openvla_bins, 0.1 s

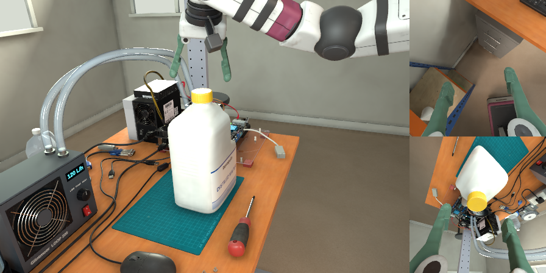R -9 -138 662, -6 69 72, -100 -7 -1, 100. L 159 282 -72, -36 90 24, -46 -40 79, 100. Camera 470, -5 -91 -42

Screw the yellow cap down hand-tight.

130 119 122 132 122 137 255 128 128 128 128 128 128 255
